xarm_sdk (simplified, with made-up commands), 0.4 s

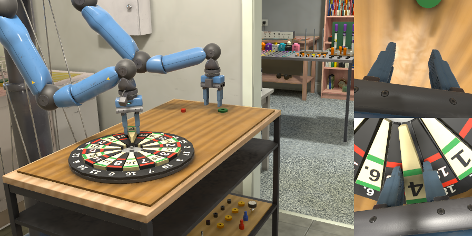R 499 -62 74, 2 1 -100, -81 -58 -2, 33. L 599 399 70, 0 -1 -100, 100 2 0, 53. Base. Camera 1438 -1265 569, -50 81 -29, 86 51 -5
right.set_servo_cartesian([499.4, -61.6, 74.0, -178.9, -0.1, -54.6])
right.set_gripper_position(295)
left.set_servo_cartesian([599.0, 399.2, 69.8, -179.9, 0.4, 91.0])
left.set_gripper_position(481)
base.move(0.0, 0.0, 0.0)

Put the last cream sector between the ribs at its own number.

right.set_servo_cartesian([499.2, -61.9, 74.3, -178.9, -0.2, -54.6])
right.set_gripper_position(225)
left.set_servo_cartesian([604.9, 472.8, 59.6, -180.0, 0.1, 91.1])
base.move(0.0, -0.1, 0.0)
